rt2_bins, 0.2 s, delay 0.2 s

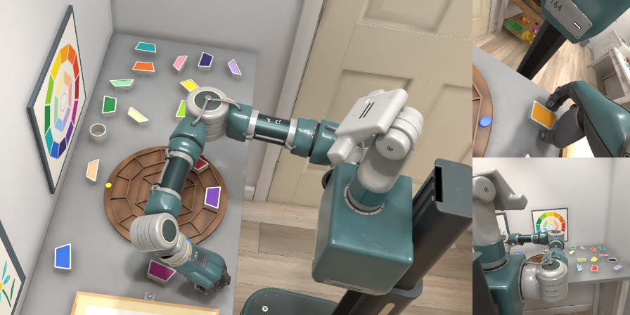R 327 120 31, -1 0 -100, -100 -4 1, 39, tips 15 19 125, 24 72 125, 7 72 125, -10 40 66, -21 39 60. Base. Camera 286 638 1181, 2 -60 -80, -98 -19 11

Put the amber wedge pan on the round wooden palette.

0 128 128 126 128 128 128 209 128 126 127 128 128 128 128 126 128 128 128 128 128 128 128 128 128 128
